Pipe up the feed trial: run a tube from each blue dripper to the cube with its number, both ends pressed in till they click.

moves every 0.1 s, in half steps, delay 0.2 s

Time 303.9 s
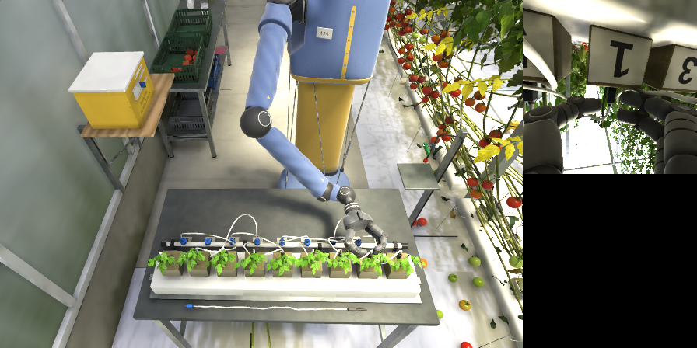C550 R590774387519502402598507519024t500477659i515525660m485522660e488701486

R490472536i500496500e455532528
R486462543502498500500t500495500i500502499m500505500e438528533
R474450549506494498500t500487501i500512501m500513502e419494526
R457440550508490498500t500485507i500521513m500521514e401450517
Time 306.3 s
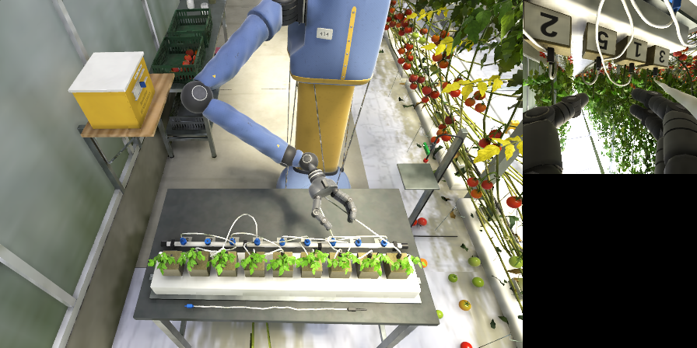C550 R563758413536522409593501537072t500452676i515546678m485547678e434684506

R502500506
R502500506
hold
B503498503
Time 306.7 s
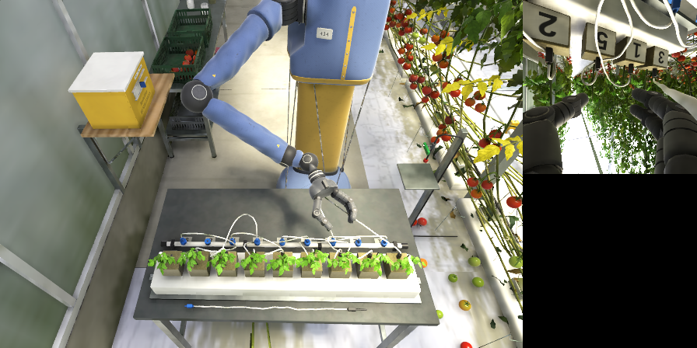C550 R564758412537523410592501538072t500452676i515546678m485547678e434683506

B504496504
B503497502
hold
B501500501
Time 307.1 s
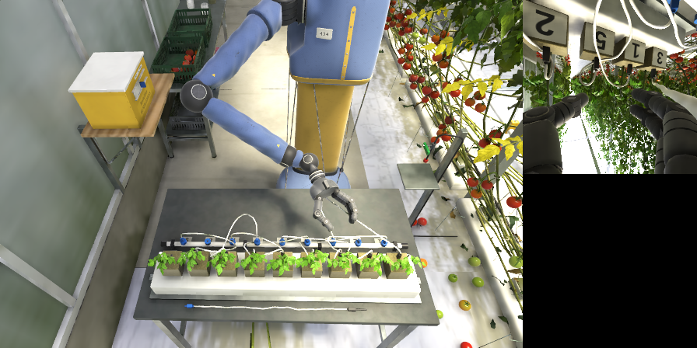C550 R564758411538524411592501539072t500452676i515546678m485547678e433682504

B502499502
B503498503
B503497503
B504496503
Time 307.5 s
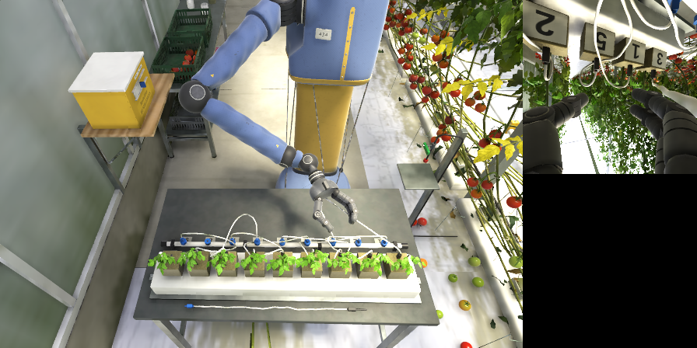C550 R565758411539525411592501540072t500452676i515546678m485547678e433682503

B505496504
B505496505
B505495505
B506494506
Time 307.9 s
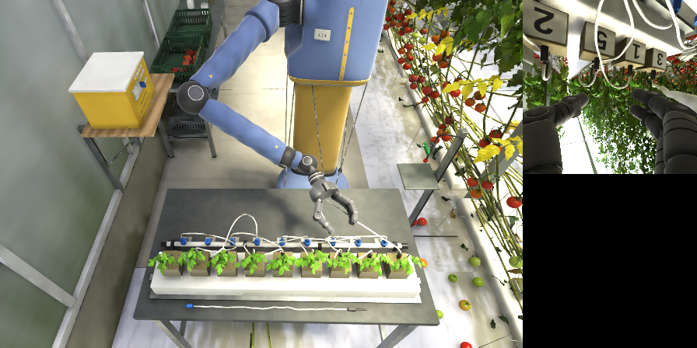C550 R564758409540526412591501542072t500452676i515546678m485547678e432681500

B507494506
B507494506
B507494507
B508493507
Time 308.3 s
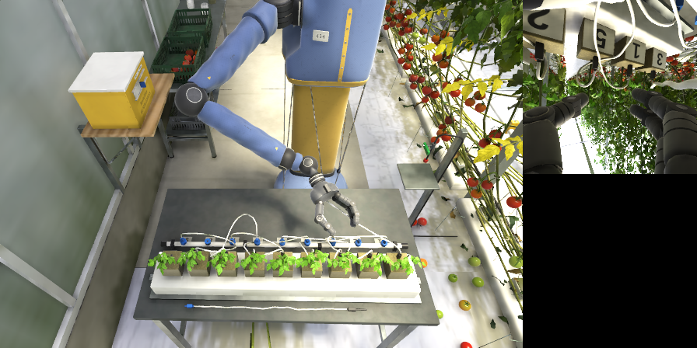C550 R565758407542527413590502544072t500452676i515546678m485547678e431680495

B508493507
B508493507
B508493507
B508493507
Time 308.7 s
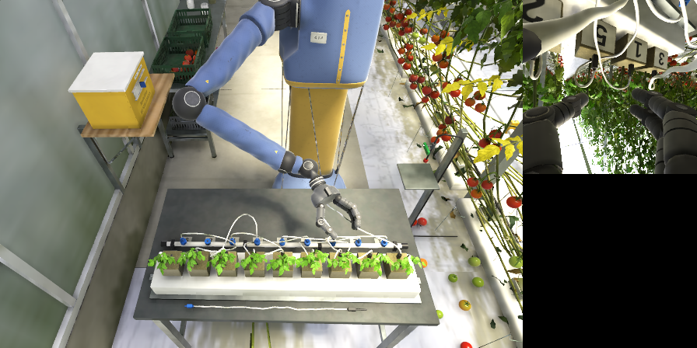C550 R567758404543528414589502546072t500452676i515546678m485547678e430679489

B508494507
B507494506
B507494506
B507494506
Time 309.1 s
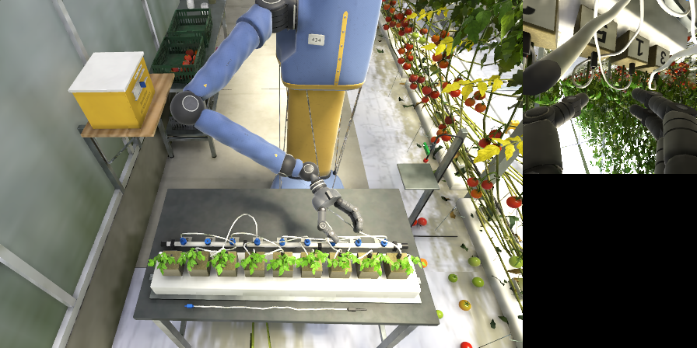C550 R568758401545528415588502548072t500452676i515546678m485547678e430679483

B506494506
R502498502 B506495505
B505495505
B504496504
